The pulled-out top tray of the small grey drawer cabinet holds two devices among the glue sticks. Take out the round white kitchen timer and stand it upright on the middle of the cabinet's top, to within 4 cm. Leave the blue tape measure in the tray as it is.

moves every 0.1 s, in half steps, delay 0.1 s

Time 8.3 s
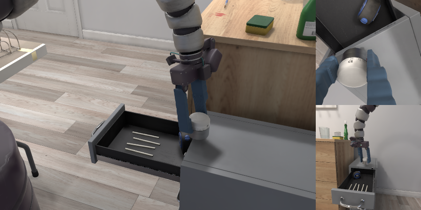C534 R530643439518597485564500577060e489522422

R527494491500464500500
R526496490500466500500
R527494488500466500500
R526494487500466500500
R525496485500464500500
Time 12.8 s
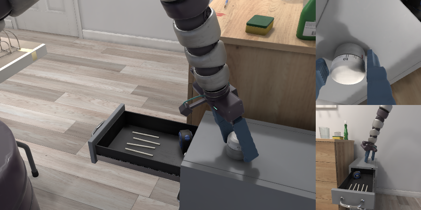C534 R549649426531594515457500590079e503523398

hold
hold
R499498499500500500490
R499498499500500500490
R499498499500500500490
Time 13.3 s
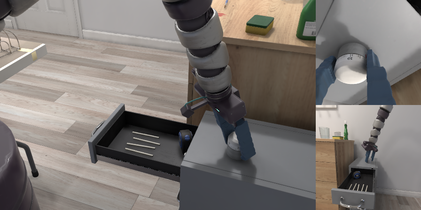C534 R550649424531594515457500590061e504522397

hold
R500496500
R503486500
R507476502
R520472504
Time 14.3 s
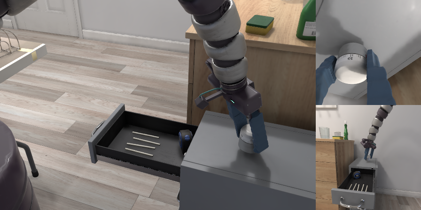C534 R559644425529594515457499590061e508521394

R535514506
R521512502
R506504500
R501498499
hold
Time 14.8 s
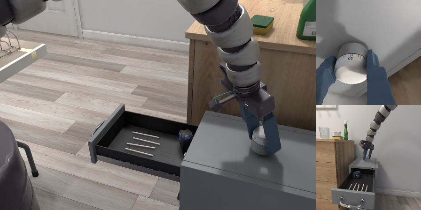C534 R568648427531594515457500590061e511528395

hold
hold
R499500499
R499506499
R500508500
R500506500
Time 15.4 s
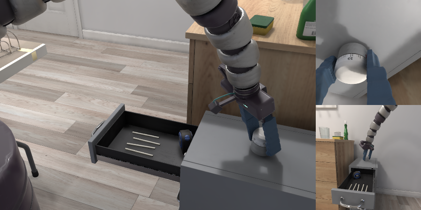C534 R568649427531594515457500590061e511529395

R497508500
R499496499
hold
R499496499
hold
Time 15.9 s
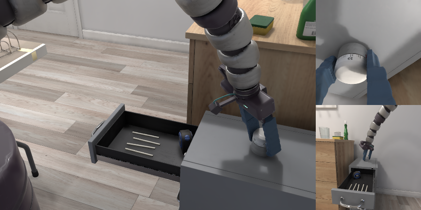C534 R568649427531594515457500590061e511529395

hold
hold
R499496499500500500531
hold
hold
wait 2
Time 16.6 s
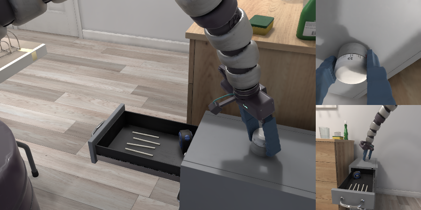C534 R568649427531594515457500590061e511529395

hold
hold
hold
R497494500
R493490504
R488476505
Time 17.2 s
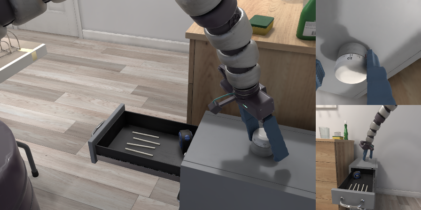C534 R568649427531594515457500590092e511529396

R483458502
R482438498
R480426496501500499500
R480420494500500497500
R481416491502500496500
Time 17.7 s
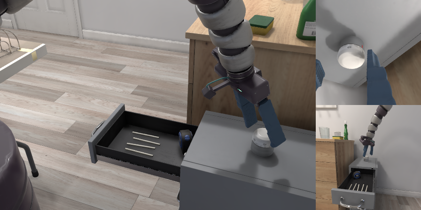C534 R563635427533593516457500590092e508517394

R486424491
R488436492500498500500
R492456497500500500500
hold
hold
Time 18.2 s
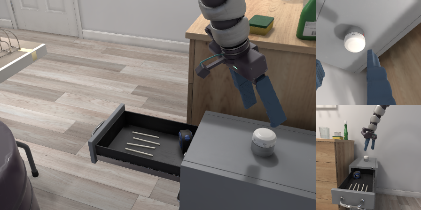C534 R560619426536592517457501590092e501502390

R499498499
hold
hold
hold
hold
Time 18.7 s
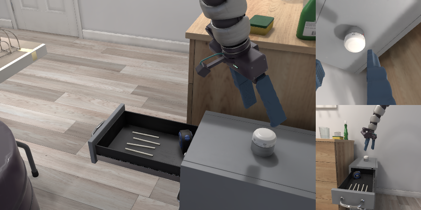C534 R560619426536592516457500590092e501502390

hold
hold
hold
hold
hold
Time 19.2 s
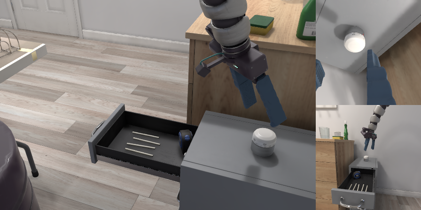C534 R560619426536592516457501590092e501502390

done
